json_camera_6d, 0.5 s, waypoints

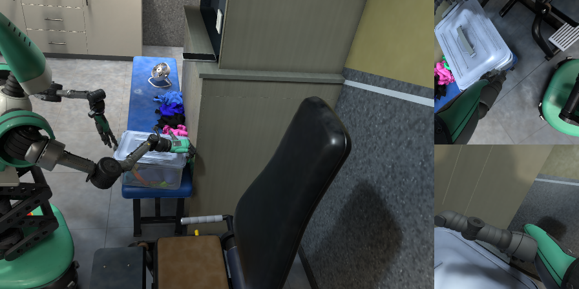R -134 44 1792, 36 54 76, 90 -40 -15, 33, tips 122 1 32, 22 49 123, 3 48 119, -11 45 115, -26 46 102. L -594 -34 1732, -69 60 40, -72 -53 -45, 33, tips 55 -104 74, 26 -141 100, 5 -163 88, -18 -145 97, -39 -120 88. Base. Camera 1300, 11 -80 -59
{"right": {"position": [-0.134, 0.044, 1.792], "rotation": [-0.224, -0.741, 0.633, 0.904, -0.400, -0.148], "gripper": 0.033, "thumb": [0.122, 0.001, 0.032], "index": [0.022, 0.049, 0.123], "middle": [0.003, 0.048, 0.119], "ring": [-0.011, 0.045, 0.115], "little": [-0.026, 0.046, 0.102]}, "left": {"position": [-0.594, -0.034, 1.732], "rotation": [0.054, 0.599, -0.799, -0.721, -0.531, -0.446], "gripper": 0.033, "thumb": [0.055, -0.104, 0.074], "index": [0.026, -0.141, 0.100], "middle": [0.005, -0.163, 0.088], "ring": [-0.018, -0.145, 0.097], "little": [-0.039, -0.120, 0.088]}, "base": [0.000, 0.000, 0.000]}

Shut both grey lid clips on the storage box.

{"right": {"position": [-0.138, 0.049, 1.796], "rotation": [-0.228, -0.740, 0.633, 0.907, -0.397, -0.138], "gripper": 0.020, "thumb": [0.122, 0.000, 0.032], "index": [0.021, 0.051, 0.123], "middle": [0.005, 0.040, 0.118], "ring": [-0.011, 0.046, 0.115], "little": [-0.021, 0.045, 0.101]}, "left": {"position": [-0.593, -0.033, 1.733], "rotation": [0.055, 0.598, -0.800, -0.714, -0.537, -0.450], "gripper": 0.032, "thumb": [0.055, -0.104, 0.075], "index": [0.027, -0.144, 0.096], "middle": [0.004, -0.159, 0.095], "ring": [-0.018, -0.145, 0.097], "little": [-0.040, -0.123, 0.085]}, "base": [0.000, 0.000, 0.000]}
